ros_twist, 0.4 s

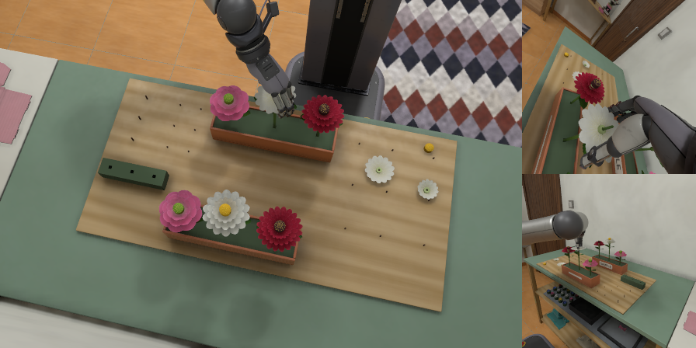R 427 -146 1005, 0 -1 -100, 61 79 -1, 78, tips 13 -6 105, 18 84 106, 3 86 106, -10 81 102. Base. Camera 886 -65 1859, -31 -8 -95, -21 98 -1

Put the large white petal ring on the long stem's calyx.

twist: {linear: {x: 0.000, y: 0.000, z: 0.000}, angular: {x: 0.00, y: 0.00, z: 0.00}}
gripper: {position: 0.081}
thumb: {thumb_x: -0.002, thumb_y: -0.018, thumb_z: -0.006}
index: {index_x: 0.001, index_y: 0.017, index_z: -0.006}
middle: {middle_x: 0.000, middle_y: 0.016, middle_z: -0.003}
ring: {ring_x: 0.000, ring_y: 0.016, ring_z: 0.000}
cmd_vel: {linear: {x: 0.000, y: 0.000}, angular: {z: 0.000}}
